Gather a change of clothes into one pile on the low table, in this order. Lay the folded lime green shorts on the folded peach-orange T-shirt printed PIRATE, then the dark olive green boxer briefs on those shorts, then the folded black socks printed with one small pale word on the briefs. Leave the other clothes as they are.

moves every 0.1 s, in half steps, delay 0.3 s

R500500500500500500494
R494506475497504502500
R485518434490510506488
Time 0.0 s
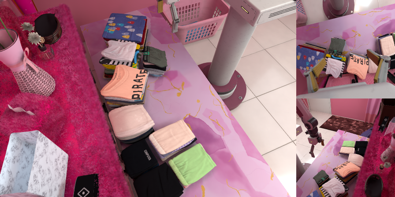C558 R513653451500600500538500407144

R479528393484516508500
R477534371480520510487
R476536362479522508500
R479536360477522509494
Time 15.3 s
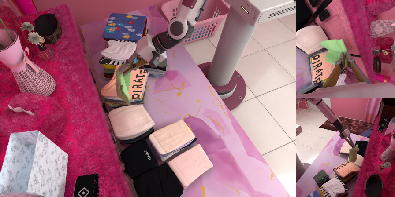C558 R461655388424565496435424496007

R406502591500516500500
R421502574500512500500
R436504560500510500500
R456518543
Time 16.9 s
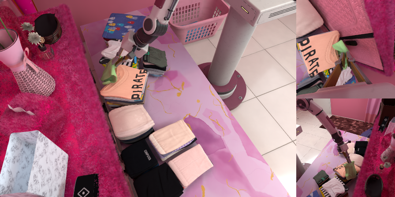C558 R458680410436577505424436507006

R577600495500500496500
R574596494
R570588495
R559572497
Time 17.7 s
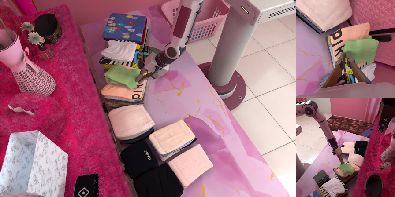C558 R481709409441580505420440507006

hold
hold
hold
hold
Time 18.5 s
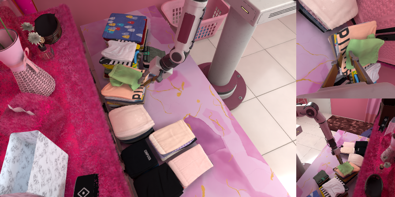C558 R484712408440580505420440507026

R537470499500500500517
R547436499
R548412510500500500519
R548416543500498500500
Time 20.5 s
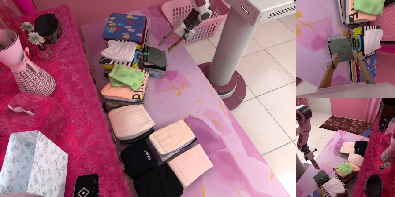C558 R516709469440580498420440498054

hold
R479480466500506500500
R457462430501512502500
R435448394501516502500
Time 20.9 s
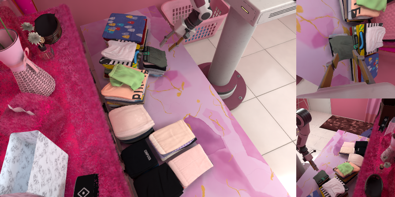C558 R516709470440580498420440498054

R427448378501520502500
R426456372501520502500
R425462367499520503500
R424468366499520503500
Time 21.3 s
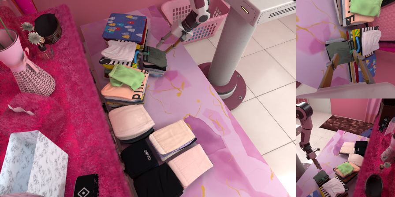C558 R508703458439579503421439503054

R424472366499520503500
R426474369499518503500
R430474374498518501500
R433474379498518501500
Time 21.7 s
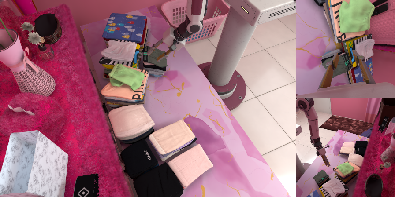C558 R495697436439578511423438512054

R432472382498518501500
R444476398498514501500
R464484430
R483492466500504500500
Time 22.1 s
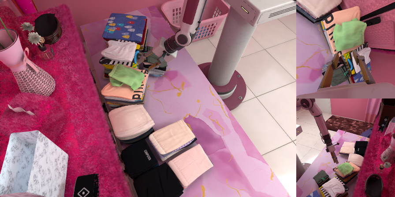C558 R484693417439578516425437520054

hold
hold
hold
hold
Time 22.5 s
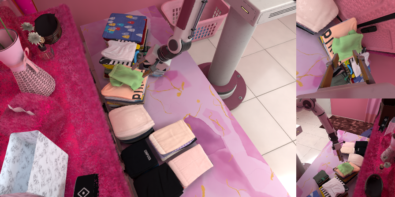C558 R481692411440578518425437522054

R500546500499500498500
R499588498499500494500
R500606500
R499590498
R500568500498500497500
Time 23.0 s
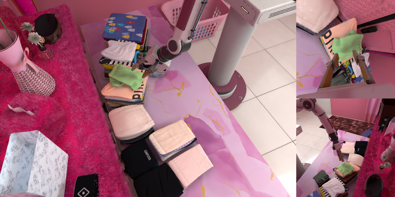C558 R481696411441578518425438522054

R500554500499500498487
R496538500
R490522504499500498473
R486512504
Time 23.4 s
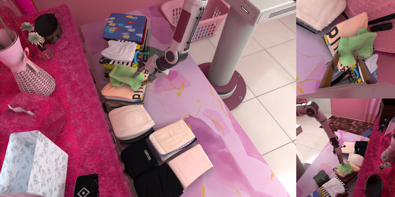C558 R480710411442580518424440523054

R483508506497500499461
R483510506
R483510506500500500500
hold
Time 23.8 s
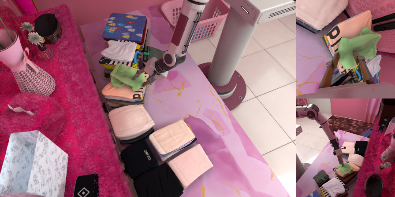C558 R479712411443580517423440523044

hold
hold
R498502501500500500491
R498502501500500500491
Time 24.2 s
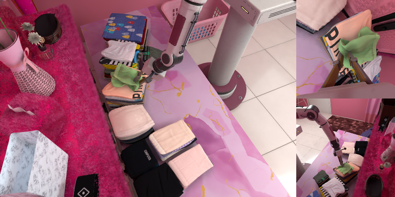C558 R477713412443580517423440523018

R498502501500500500491
R498502501500500500492
R497498499500500500493
R494474501499500503493
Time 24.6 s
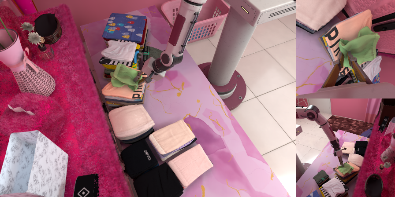C558 R477713412443580517423440523014

R488444503500500504493
R482418504502500508493
R475400506504500510500
R469384510505500511500
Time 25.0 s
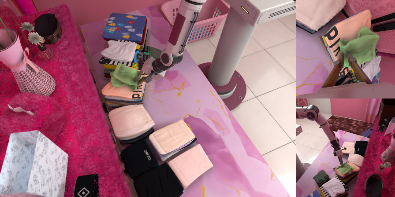C558 R476710412442580517424440523013

R461370512504500514500
R452360513505500516500
R448356515505500516500
R448356515506500517500
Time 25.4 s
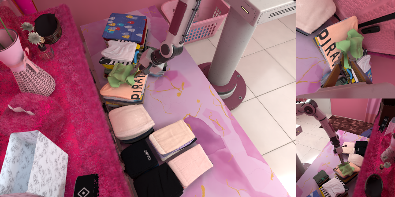C558 R472694413438576518427435522012

R448354515506502517500
R450354514506502517500
R450360514506502517500
R464398510
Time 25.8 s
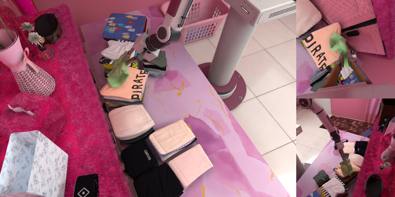C558 R464672415432570520433429520012

R478440506
hold
hold
hold
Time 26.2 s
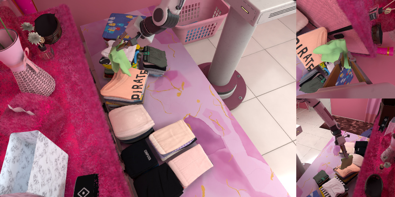C558 R458654417427565522437424519012

hold
R500500500
hold
hold
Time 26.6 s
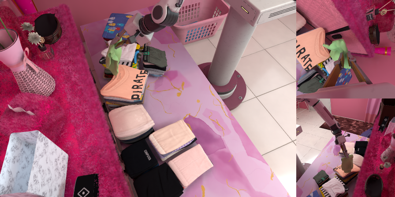C558 R457653417427565522438424519012

hold
hold
hold
hold
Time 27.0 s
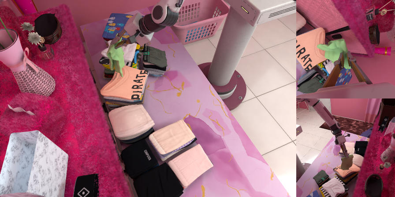C558 R458653417427565522438424519012

hold
hold
hold
hold
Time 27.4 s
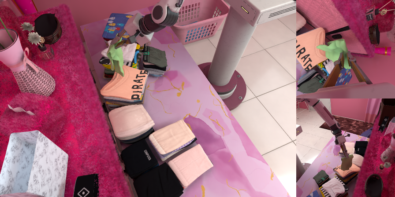C558 R458653417427565522438424519012

hold
hold
hold
hold
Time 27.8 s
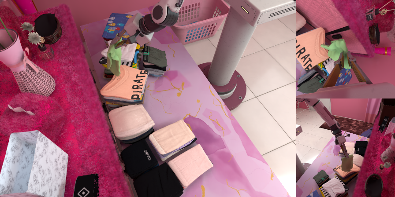C558 R458653417427565522438424519012

hold
hold
hold
hold
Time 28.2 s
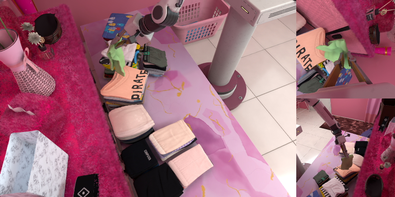C558 R458653417427565522438424519012

hold
hold
hold
hold
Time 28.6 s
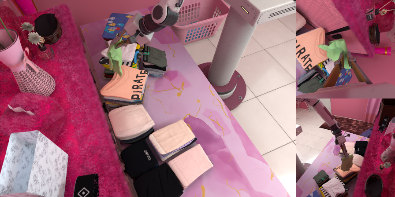C558 R458653417427565522438424519012

hold
hold
hold
hold
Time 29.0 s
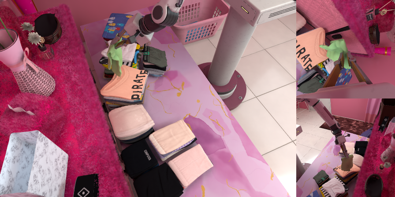C558 R458653417427565522438424519012

hold
hold
hold
hold
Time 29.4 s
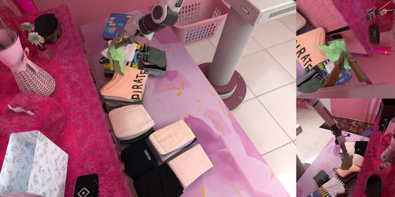C558 R458653417427565522438424519012

hold
hold
hold
hold
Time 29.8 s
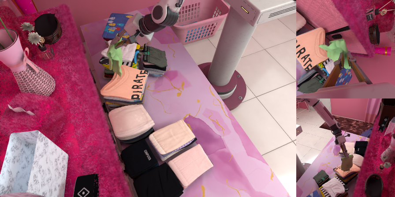C558 R458653417427565522438424519012

hold
hold
hold
hold
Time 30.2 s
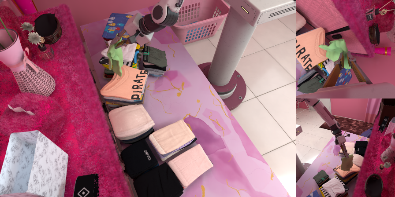C558 R458653417427565522438424519012

hold
hold
hold
hold
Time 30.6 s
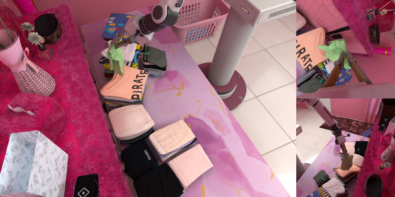C558 R458653417427565522438424519012

hold
hold
hold
hold
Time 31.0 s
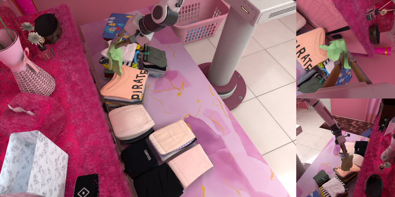C558 R458653417427565522438424519012

hold
hold
hold
hold
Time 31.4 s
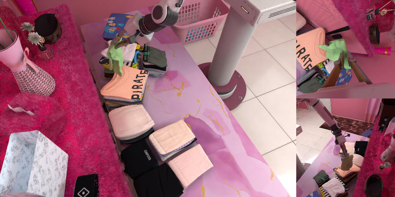C558 R458653417427565522438424519012

R494500499501498502500
R486502497501496502500
R472506493501494502500
R459508490498490501500
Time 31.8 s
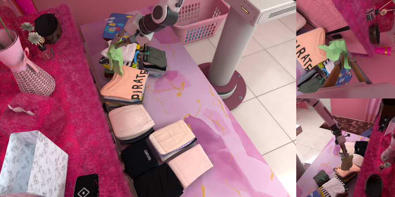C558 R457653417427565522438424518012

R442512486498486501500
R431514484498484501500
R423516482500482500500
R422514480501482502500
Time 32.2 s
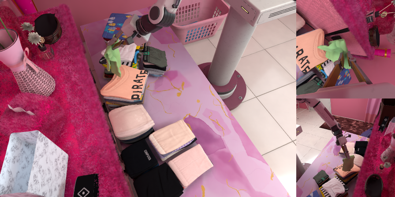C558 R452654416426564519438424516012

R427514481501482502500
R437514485499484503500
R449522489498486501500
R463536493499490498500
